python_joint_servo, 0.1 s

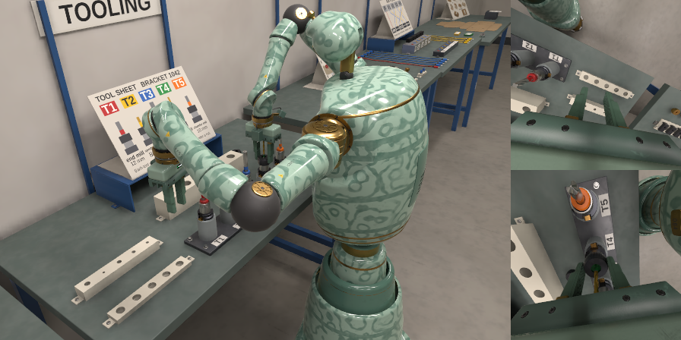R joints 146 -1 -131 119 -63 47 172, 348 -13 967, 0 0 -100, -98 18 1, 40. L joints 106 89 -77 114 151 -138 79, 368 456 1065, 0 0 -100, 0 100 0, 30. Torso joints 290. Base. Camera -165 1118 1602, 38 -79 -48, -91 -42 -4
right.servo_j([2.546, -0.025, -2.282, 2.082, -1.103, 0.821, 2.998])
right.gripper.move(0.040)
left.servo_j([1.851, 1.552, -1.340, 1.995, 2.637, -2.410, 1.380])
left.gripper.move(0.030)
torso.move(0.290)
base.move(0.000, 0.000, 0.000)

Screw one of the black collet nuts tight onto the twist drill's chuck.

right.servo_j([2.711, -0.185, -2.419, 2.088, -0.683, 0.633, 3.038])
right.gripper.move(0.030)
left.servo_j([1.854, 1.551, -1.339, 1.995, 2.643, -2.416, 1.386])
torso.move(0.289)
